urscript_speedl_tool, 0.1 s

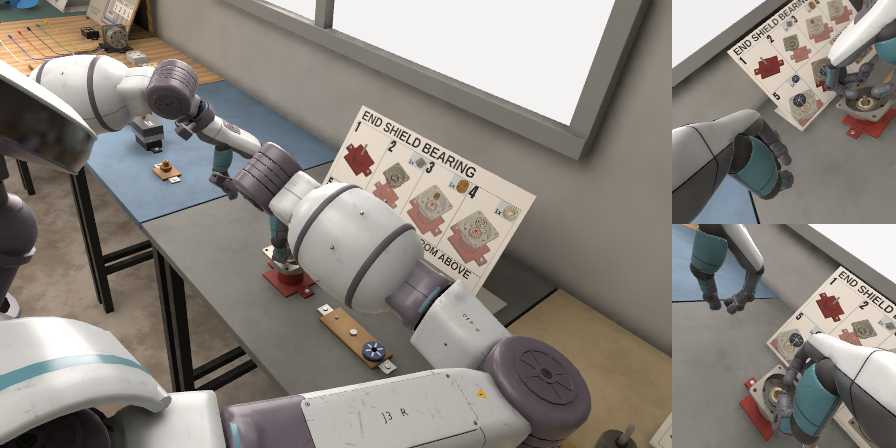R -26 618 786, 0 100 1, 48 -1 88, 9, tips 24 36 134, 26 77 136, 8 54 92. L -153 599 955, 0 100 0, -93 0 -38, 9, tips 22 -44 153, 30 -73 154, 6 -73 154. Base. Camera 1488, 5 57 82, 100 -9 0

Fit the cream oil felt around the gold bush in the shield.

speedl(in_tool([-0.105, -0.043, -0.047, 0.00, 0.00, 0.00]), a=5) # right
rq_move(218) # right
set_thumb([0.000, -0.034, 0.010]) # right
set_index([0.000, 0.035, 0.000]) # right
set_middle([0.000, 0.000, 0.000]) # right
speedl(in_tool([0.000, 0.000, 0.000, 0.00, 0.00, 0.00]), a=5) # left
rq_move(236) # left
set_thumb([0.000, 0.000, 0.000]) # left
set_index([0.000, 0.000, 0.000]) # left
set_middle([0.000, 0.000, 0.000]) # left
set_base([0.000, 0.000, 0.00])
